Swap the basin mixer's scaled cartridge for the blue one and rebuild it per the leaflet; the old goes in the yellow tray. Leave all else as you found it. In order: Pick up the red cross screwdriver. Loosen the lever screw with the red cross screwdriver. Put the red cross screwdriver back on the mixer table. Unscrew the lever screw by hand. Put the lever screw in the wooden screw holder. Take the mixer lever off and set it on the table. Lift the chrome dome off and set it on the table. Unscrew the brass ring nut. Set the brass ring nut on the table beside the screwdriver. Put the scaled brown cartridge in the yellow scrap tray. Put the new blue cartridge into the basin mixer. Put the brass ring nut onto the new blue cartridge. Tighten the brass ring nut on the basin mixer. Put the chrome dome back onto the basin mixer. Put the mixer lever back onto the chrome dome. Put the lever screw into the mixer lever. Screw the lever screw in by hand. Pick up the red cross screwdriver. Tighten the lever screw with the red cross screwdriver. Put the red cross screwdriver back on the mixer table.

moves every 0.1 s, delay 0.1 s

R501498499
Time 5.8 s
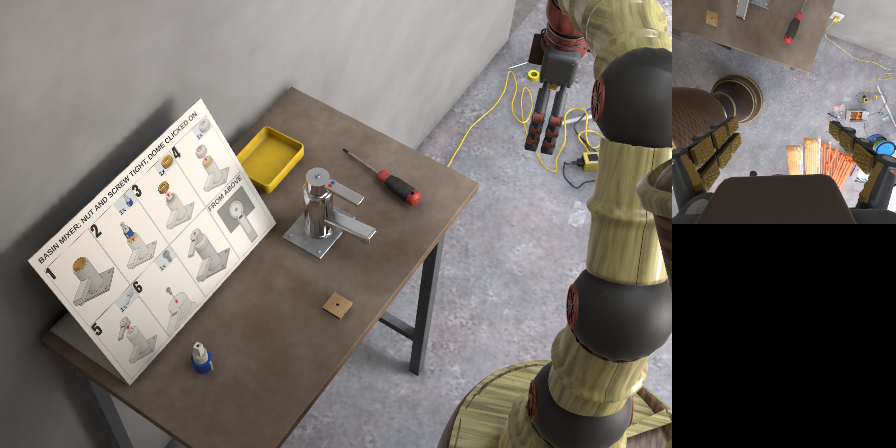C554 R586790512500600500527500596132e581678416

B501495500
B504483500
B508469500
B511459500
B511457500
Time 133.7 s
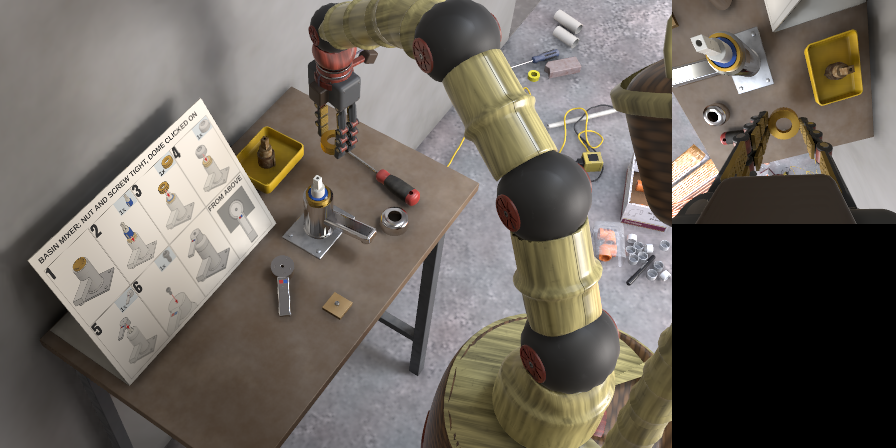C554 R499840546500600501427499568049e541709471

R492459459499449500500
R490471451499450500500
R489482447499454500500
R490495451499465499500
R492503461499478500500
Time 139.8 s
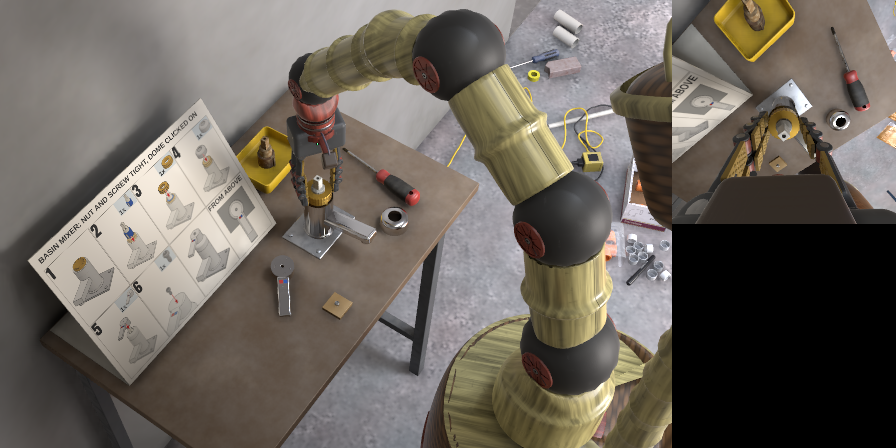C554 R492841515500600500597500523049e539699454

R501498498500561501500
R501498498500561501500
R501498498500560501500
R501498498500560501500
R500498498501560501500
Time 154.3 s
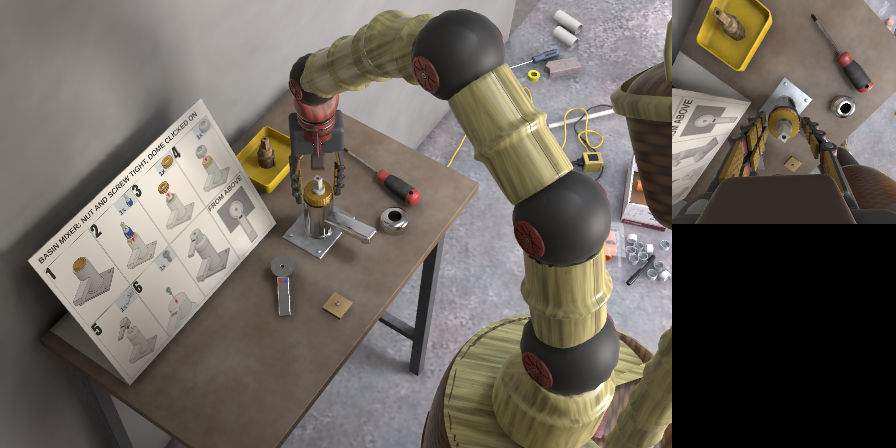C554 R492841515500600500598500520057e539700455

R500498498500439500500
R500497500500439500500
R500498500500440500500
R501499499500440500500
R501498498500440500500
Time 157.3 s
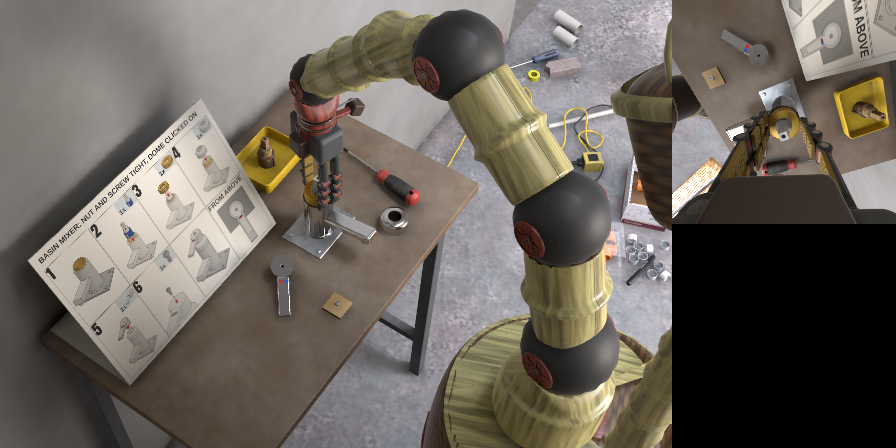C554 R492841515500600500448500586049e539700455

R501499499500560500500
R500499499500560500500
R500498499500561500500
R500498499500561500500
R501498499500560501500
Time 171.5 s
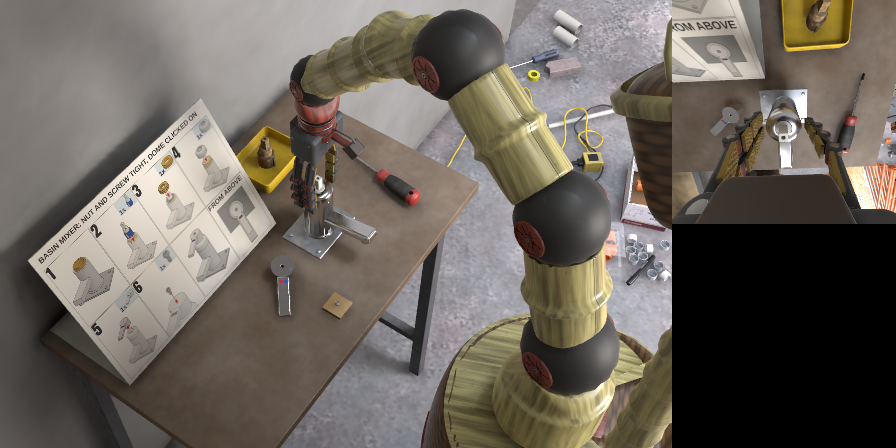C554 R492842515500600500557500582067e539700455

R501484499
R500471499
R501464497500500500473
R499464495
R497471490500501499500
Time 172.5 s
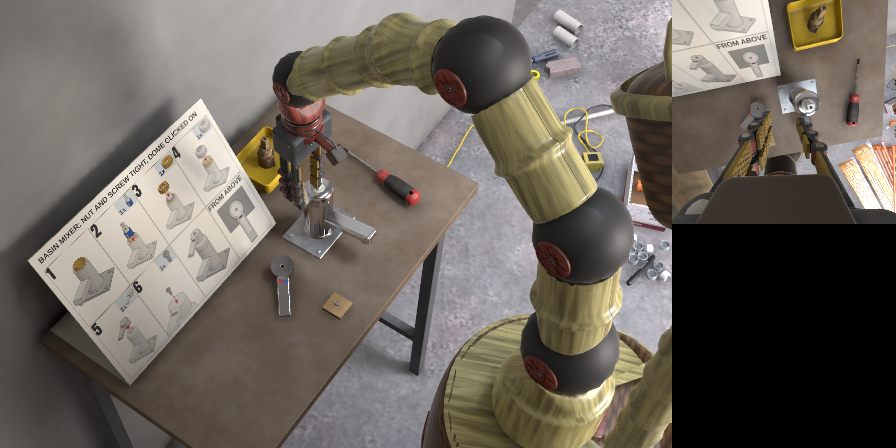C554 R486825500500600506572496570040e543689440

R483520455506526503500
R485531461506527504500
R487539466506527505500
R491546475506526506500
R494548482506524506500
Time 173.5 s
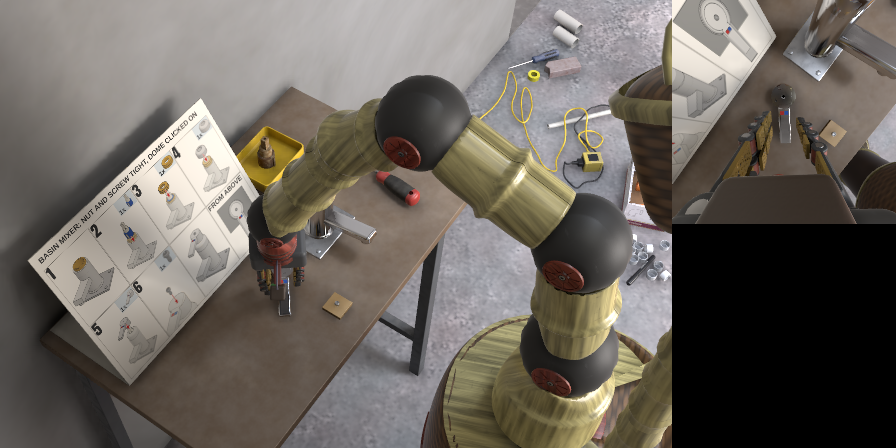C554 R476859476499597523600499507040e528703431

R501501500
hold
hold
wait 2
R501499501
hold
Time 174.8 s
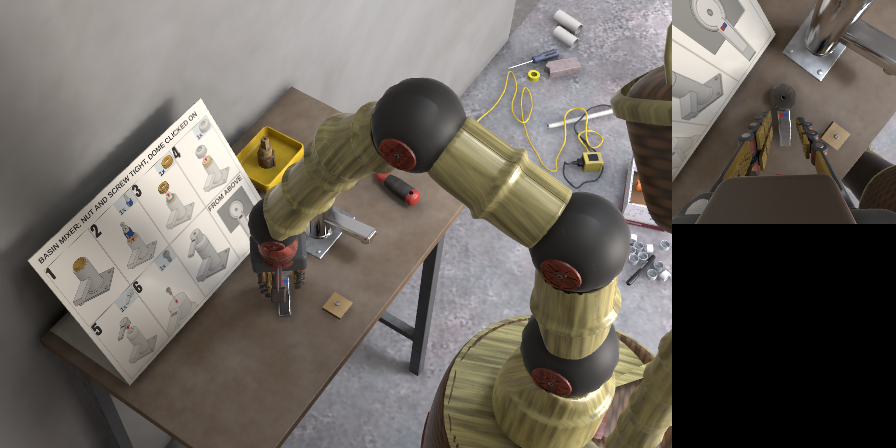C554 R477861477499597523600500507040e526705432

R501511499
R502507499500500500500
hold
hold
R500498500
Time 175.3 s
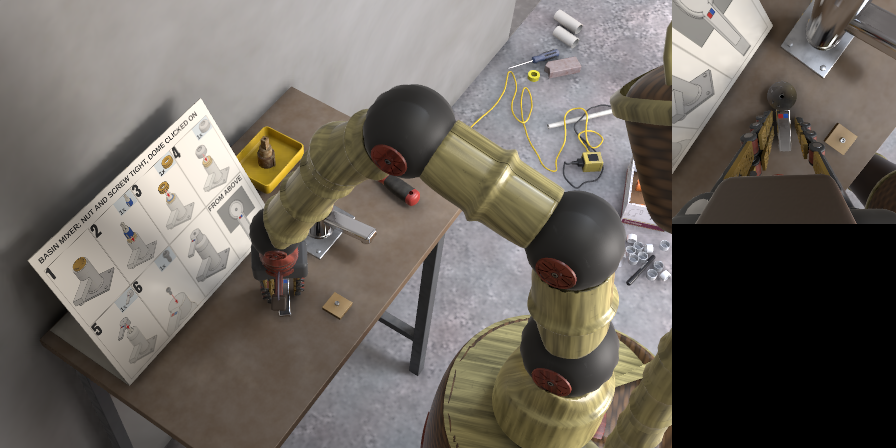C554 R477867477499597523600500506032e524709434

hold
hold
hold
hold
R501493499
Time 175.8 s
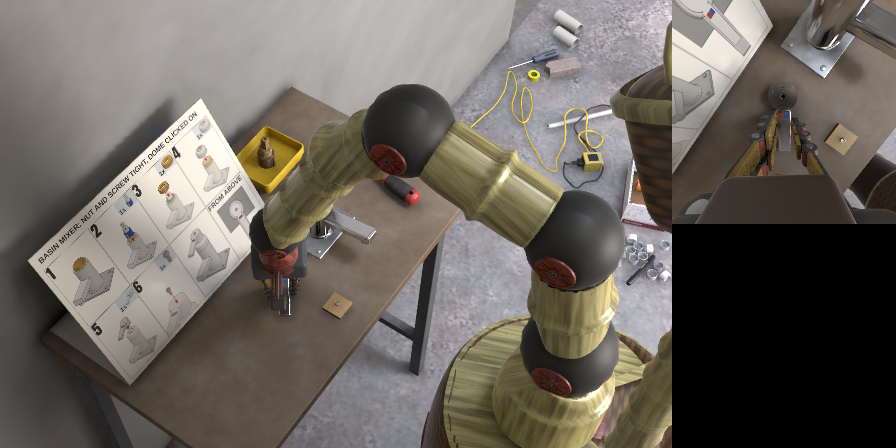C554 R477867477499597523600500506022e524709434

R501485499
R501471500500498500500
R503460501499494499500
R504450503498488498500
R506446506497482497500
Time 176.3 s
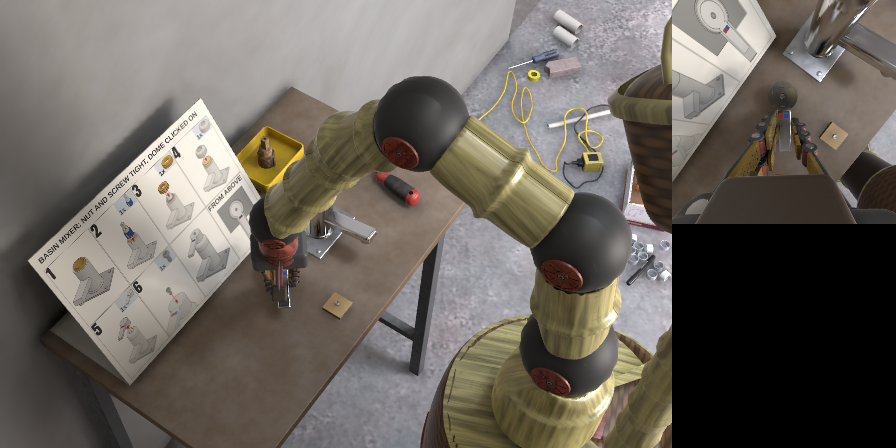C554 R477857477498597523600500509021e529702431

R509445510496477497500
R513447515495475497500
R518451521496475497500
R523457527496475497500
R528466532497475498500
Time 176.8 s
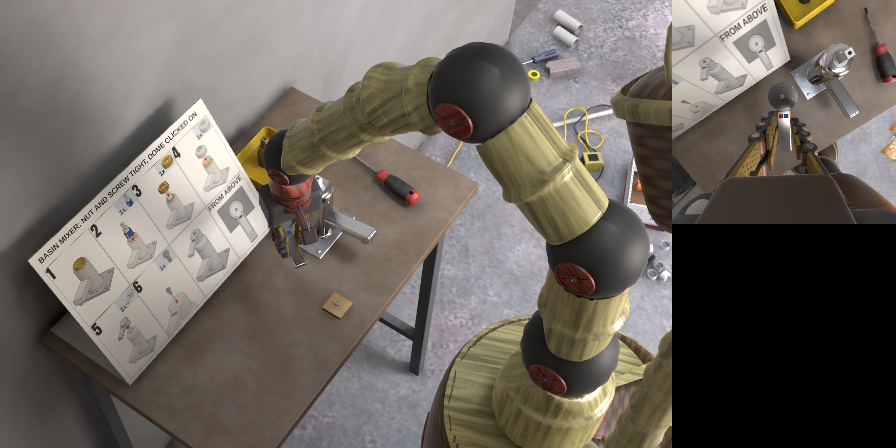C554 R482832483495599515589498545021e543687429

R531475536497475499500
R533484539498477499500
R533492539498479499500
R528500533499485499500
R522505526500491499500
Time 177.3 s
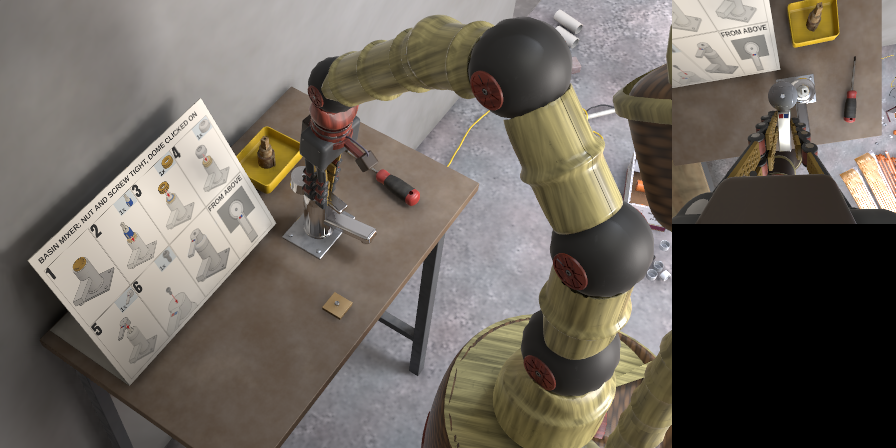C554 R496821501492599507564500577021e552683434

R513508514501496499500
R506508505
R502504500
hold
R501498499
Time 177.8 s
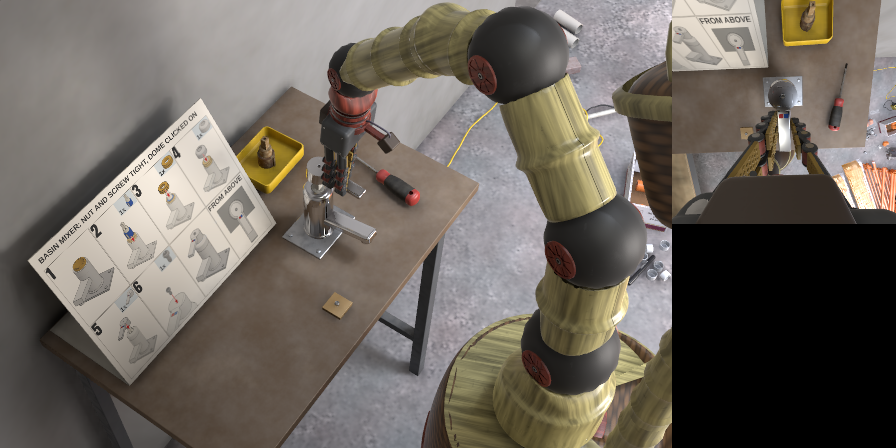C554 R502825509492600506557500582021e553686440

hold
hold
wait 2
R500497498
hold
hold
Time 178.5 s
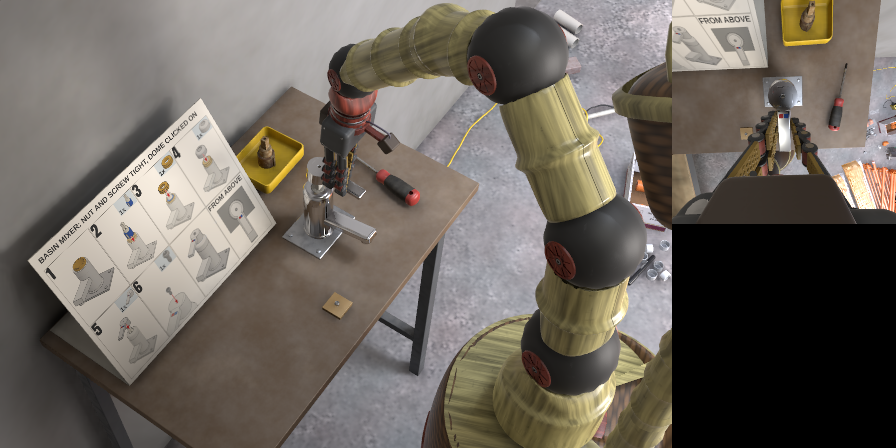C554 R502825509492600506557500582021e553686440

R501498498
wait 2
R502503499500500501500
R502508500
R502510499
R501508499
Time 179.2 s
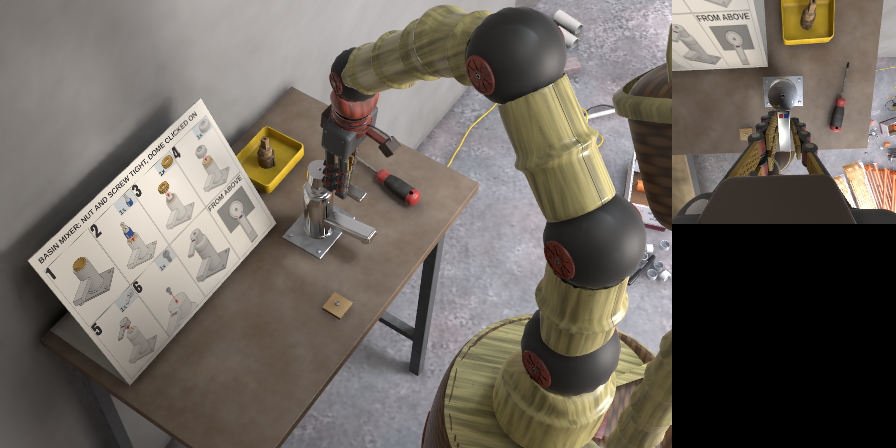C554 R503828509491599506557500582021e552687441

R500504497
hold
R499499496
R499499496
R499499499
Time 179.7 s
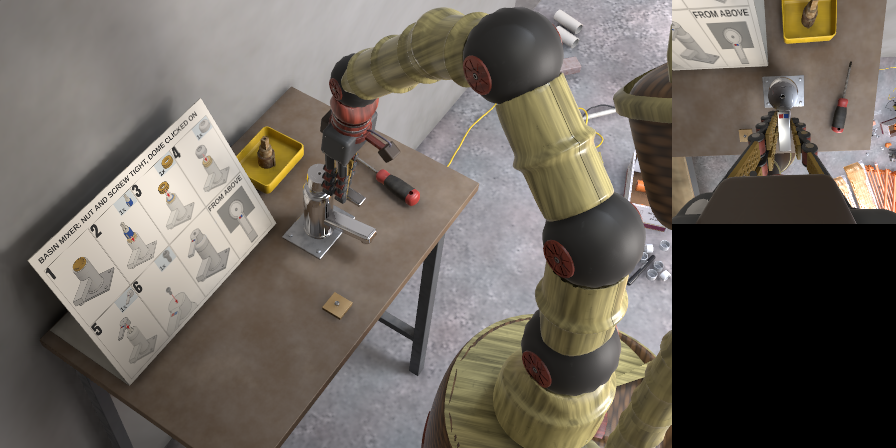C554 R502830508492599506557500582021e552687442

R499499500
R498498501499499499500
R498497502498500497500
R499497501497500496500
R500497501497500496500
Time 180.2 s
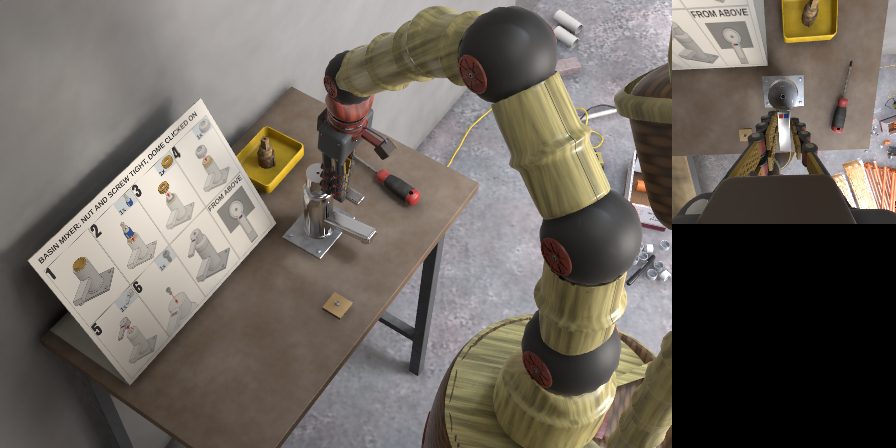C554 R502830509494600504557500582021e550688443

R500496500498500496500
R500496499498500497500
hold
R501498498500500500500
hold
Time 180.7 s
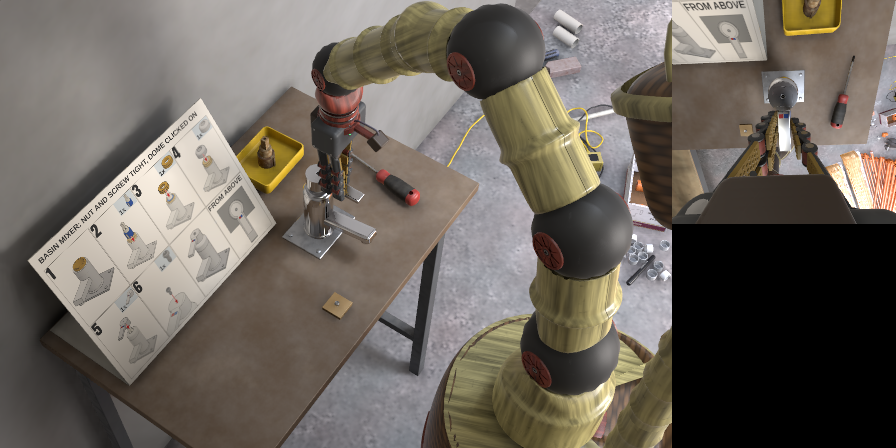C554 R501829509500600500557500582021e548689445

hold
hold
R501501499
R501504499501500501500
R501505499
R501504498501500502500
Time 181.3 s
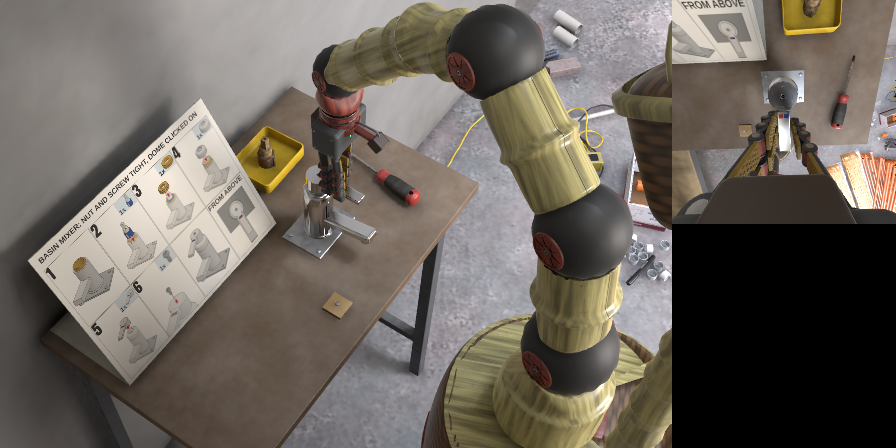C554 R502830509500600500557500582021e548690446

hold
R501500499
hold
hold
hold
hold
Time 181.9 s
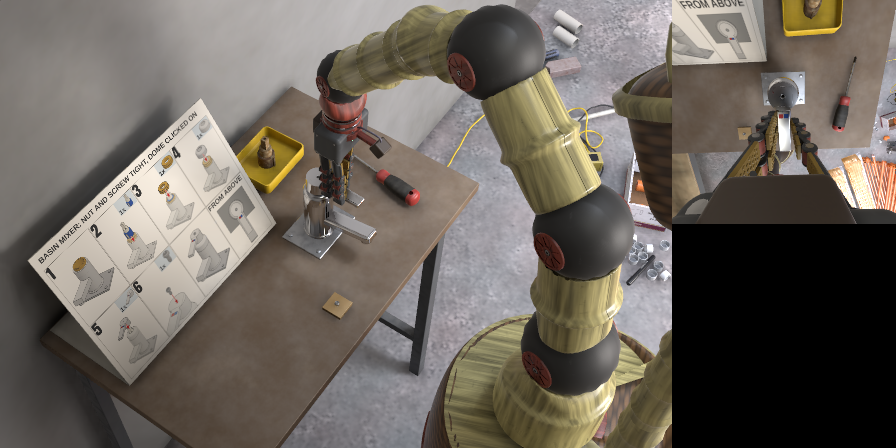C554 R502832509498600501557500582021e548690446

R501500499
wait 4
R501501499500500499513
hold
hold
hold
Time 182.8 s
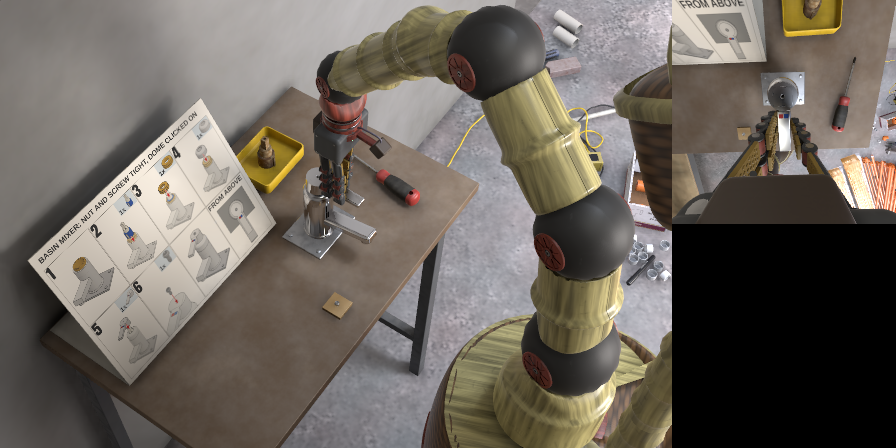C554 R502832509498600502556500583022e548690446

hold
R501497498
hold
hold
hold
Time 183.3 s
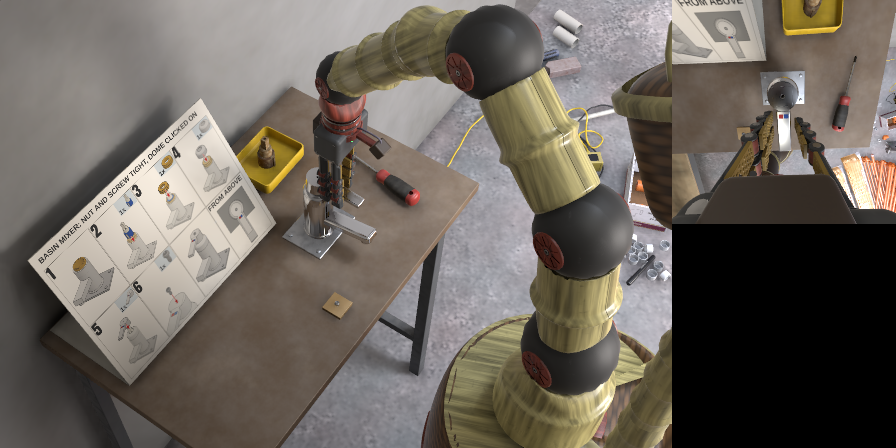C554 R502833509498600501557500583034e548690446

hold
R500492499
R501486498500500500484
R501480493500499500500
R501479485500496500500
R499484471500487500500
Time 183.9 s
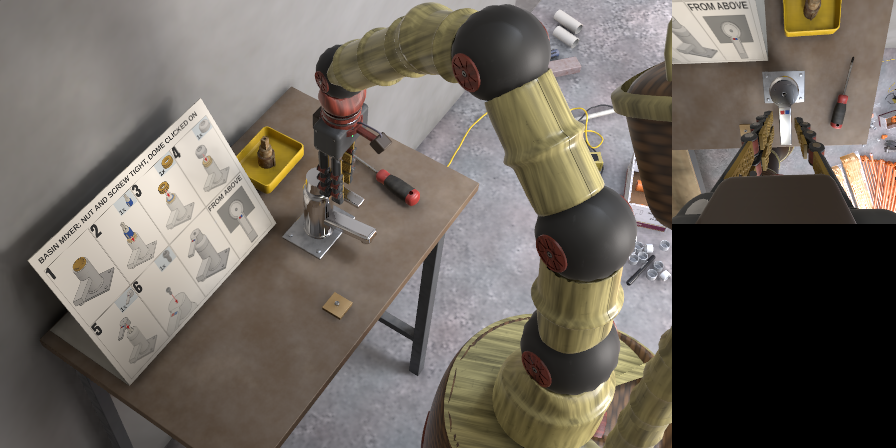C554 R502828507498600501556500583035e549688444

R499492457500477499500
R498503447500466499500
R498510446500459499500
R498522450499455499500
R499532456499454499500
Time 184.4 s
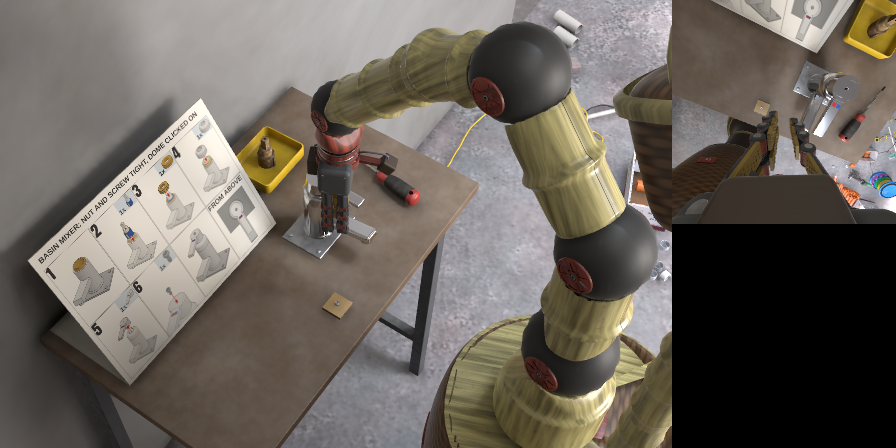C554 R501828485499600502508498600019e552683432

R499542465499454499500
R500547473499455500500
R500550482499459500500
R501548489500464500500
R501541494500475501500
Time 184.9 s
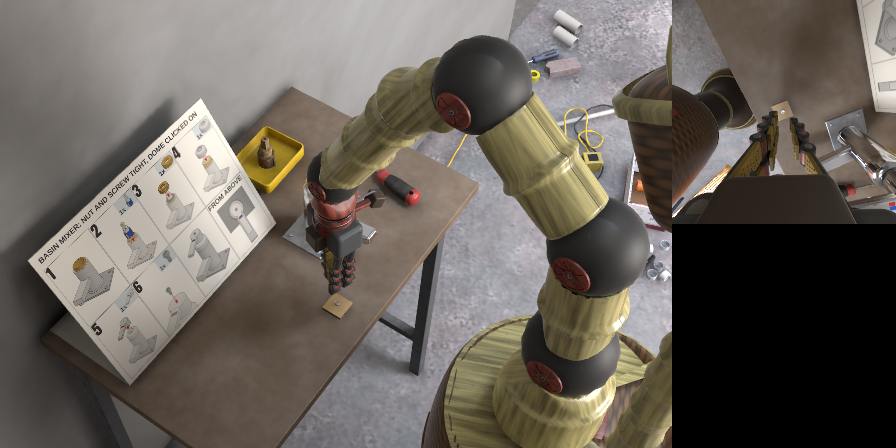C554 R500850471500600500437500578019e543690434

R501532497500486501500
R501521499500495501500
R501512499
R501504499
hold
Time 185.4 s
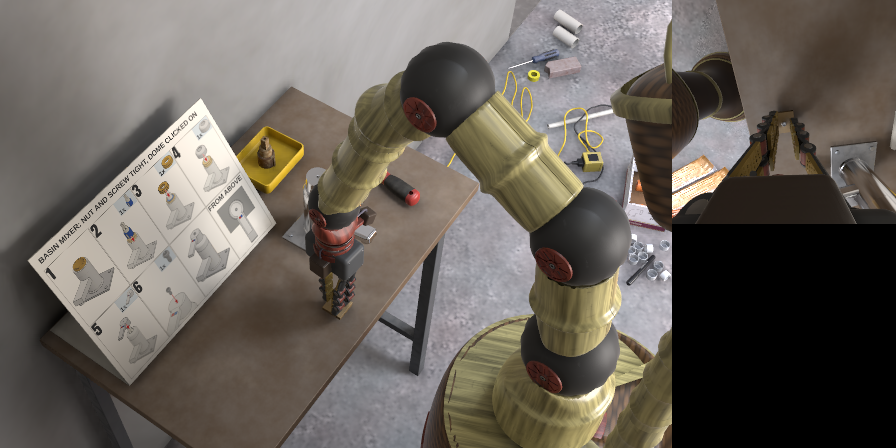C554 R500863470500600500424500564019e535699440

hold
R501502499
R501505500500500500489
R501507500
R500505500
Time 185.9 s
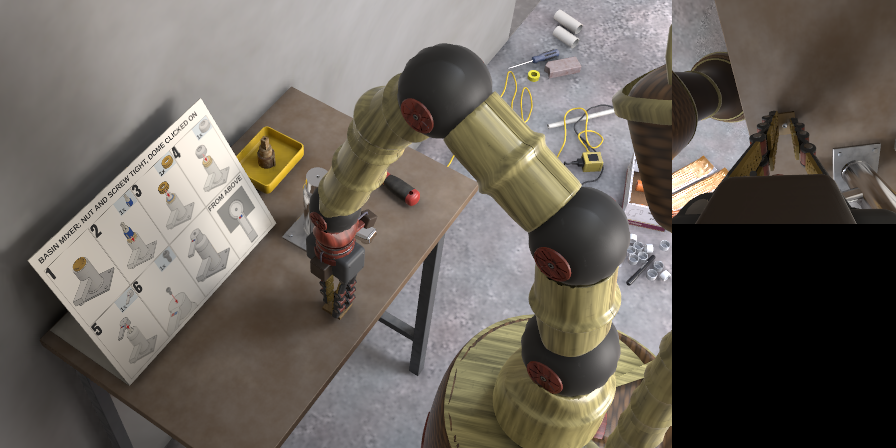C554 R500865470500600500424500565019e534700441

hold
hold
hold
R501499499500500500497
hold
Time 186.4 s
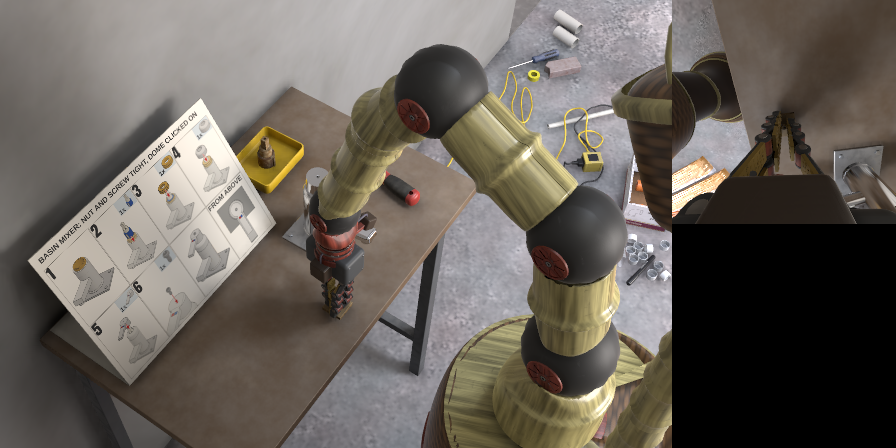C554 R500866470500600500424500565008e533701442

hold
hold
R500492499
R501484500
R500469501501497500500
R501458501500494500500
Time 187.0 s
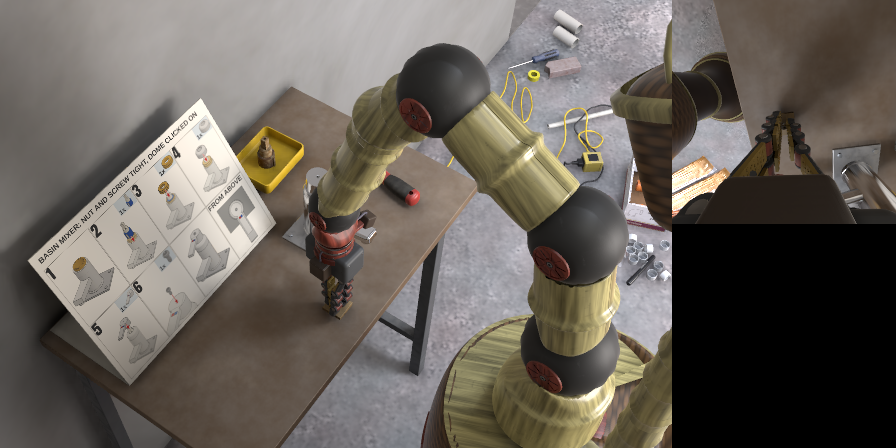C554 R500864470500600500424500565008e534700441

R500448504500488500500
R500444509500483500500
R498444516500479500500
R496447523499478499500
R494453532499477499500
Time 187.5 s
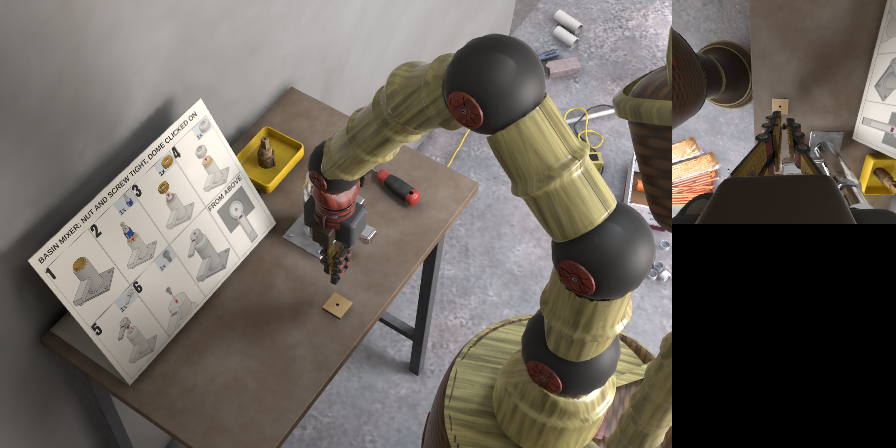C554 R500840474499600501411499546008e547687431

R493459540500477499500
R493468547500477500500
R492477552500477500500
R492487553500479499500
R492495552501482499500
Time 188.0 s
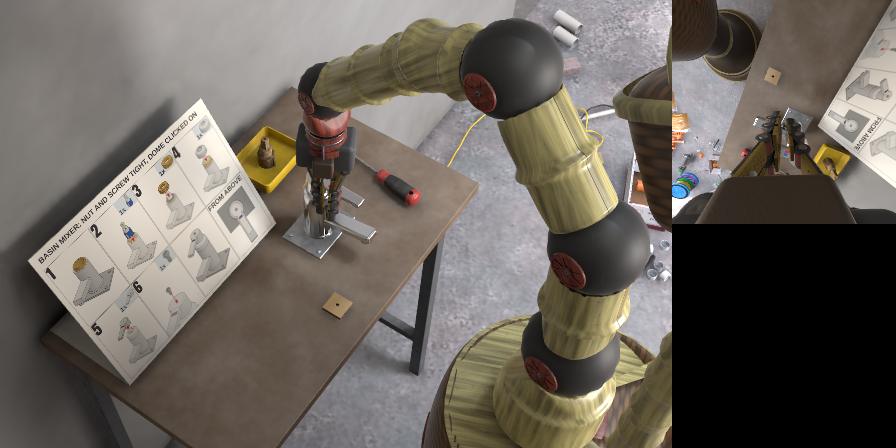C554 R496822494499600500400499509008e549684435

R494503542501488500500
R496508530501493500500
R498509515
R499507506
R501504499
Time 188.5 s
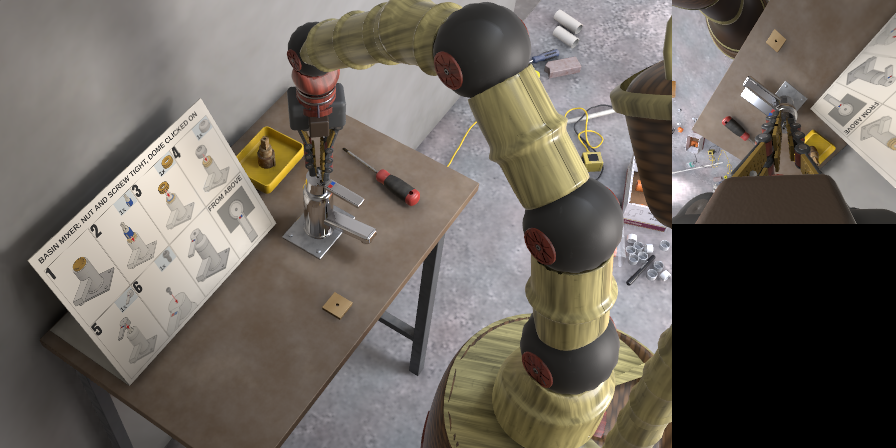C554 R492824514501600499401501489008e544691447

hold
R501499499
hold
hold
hold
